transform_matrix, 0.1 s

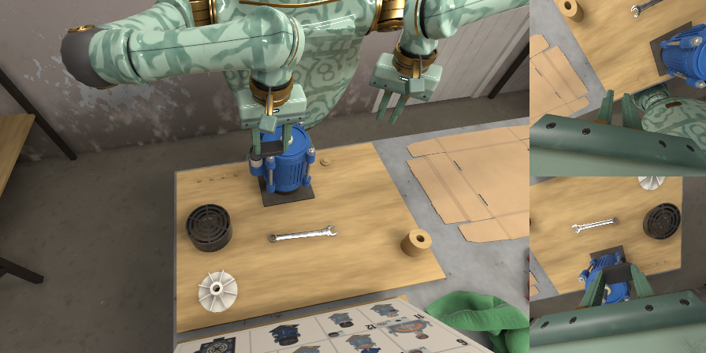R 425 -82 1068, 2 0 -100, 9 -100 0, 45. L 356 175 1063, 0 -1 -100, -53 -85 0, 16. Base. Camera 800 -112 1483, -59 2 -81, 7 100 -2
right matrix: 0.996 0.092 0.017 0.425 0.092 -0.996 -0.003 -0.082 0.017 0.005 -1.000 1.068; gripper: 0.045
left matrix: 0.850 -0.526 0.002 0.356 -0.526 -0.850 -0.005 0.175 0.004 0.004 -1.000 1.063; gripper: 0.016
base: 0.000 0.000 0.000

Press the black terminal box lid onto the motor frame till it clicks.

right matrix: 0.995 0.104 0.006 0.371 0.104 -0.995 -0.001 -0.072 0.006 0.002 -1.000 1.088; gripper: 0.035
left matrix: 0.851 -0.526 0.003 0.356 -0.526 -0.851 -0.005 0.175 0.005 0.003 -1.000 1.063
